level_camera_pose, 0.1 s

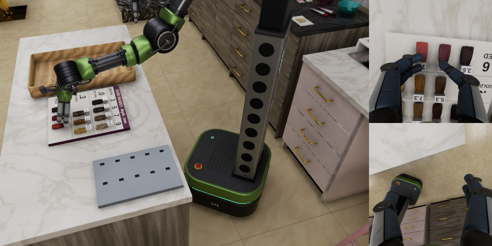R -275 746 1749, -2 100 0, -10 0 99, 126, tips 0 -75 146, 12 74 147, -12 74 147. L -472 796 938, -30 95 -10, -30 1 95, 32, tips 0 25 146, 12 -24 147, -12 -23 144. Base. Camera 845, 0 67 75, 100 0 0
R431687687498600500490500599126t500500500i500500500m500500500 L382699485470595490470501595032t500500500i500500500m500500500 B500500500

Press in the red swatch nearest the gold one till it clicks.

L382704485471595491470500595032m500499503
